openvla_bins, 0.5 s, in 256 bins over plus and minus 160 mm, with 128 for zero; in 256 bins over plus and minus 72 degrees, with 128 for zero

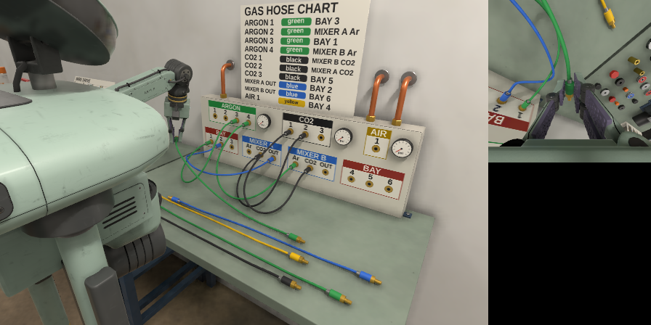R -251 -95 1106, -16 80 57, -98 -6 -18, 15. Base. Camera 519, -1 -91 -41

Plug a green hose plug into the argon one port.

185 75 142 130 177 161 0 128 128 128
